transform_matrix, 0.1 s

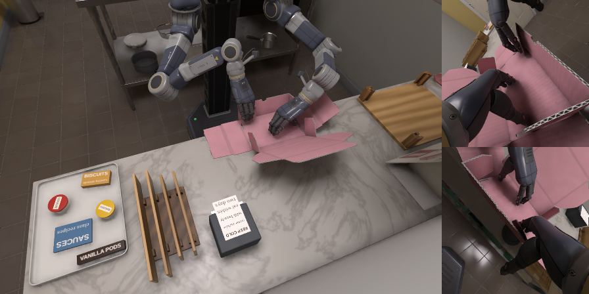R 428 -84 860, -16 -5 -99, 95 28 -17, 96, tips 15 -12 123, 21 106 124, 4 106 125, -13 107 122, -28 104 102. L 558 45 835, 15 -2 -99, 2 100 -1, 92, tips 14 7 124, 20 -100 126, 4 -100 125, -13 -100 122, -28 -100 105. Base. Camera 1029 -406 1567, -52 20 -83, 33 94 3
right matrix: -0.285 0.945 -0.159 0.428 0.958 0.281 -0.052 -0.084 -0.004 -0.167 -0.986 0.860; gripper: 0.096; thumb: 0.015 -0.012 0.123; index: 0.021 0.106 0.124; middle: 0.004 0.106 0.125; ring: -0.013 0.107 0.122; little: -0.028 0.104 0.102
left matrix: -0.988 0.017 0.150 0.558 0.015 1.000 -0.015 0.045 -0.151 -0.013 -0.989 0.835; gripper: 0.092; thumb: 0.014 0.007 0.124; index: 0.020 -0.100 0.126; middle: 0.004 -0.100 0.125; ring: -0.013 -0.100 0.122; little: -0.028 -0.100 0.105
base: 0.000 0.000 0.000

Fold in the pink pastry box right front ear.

right matrix: -0.289 0.944 -0.161 0.425 0.957 0.284 -0.051 -0.082 -0.003 -0.169 -0.986 0.858; index: 0.022 0.106 0.124; little: -0.028 0.105 0.102
left matrix: -0.990 0.020 0.138 0.559 0.020 1.000 0.001 0.046 -0.138 0.004 -0.990 0.819; gripper: 0.076; thumb: 0.015 -0.001 0.126; index: 0.021 -0.099 0.126; middle: 0.004 -0.098 0.126
